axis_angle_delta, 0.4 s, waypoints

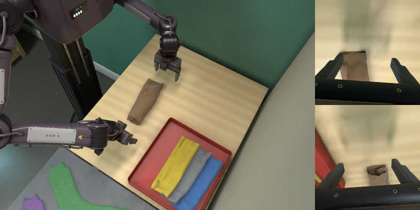R 342 -114 881, -5 37 -93, -99 -13 0, 97. L 283 235 890, 0 0 -100, 99 14 0, 97. Base. Camera 722 -386 1957, -30 38 -88, 76 64 2

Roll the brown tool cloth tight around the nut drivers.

right position: -2.3 0.2 -1.2; rotation: 0.62 0.69 -0.37 0.6; gripper: 9.8
left position: -3.4 3.4 -1.2; rotation: -0.05 0.58 0.82 0.2; gripper: 10.2
base: 0.0 0.0 0.0
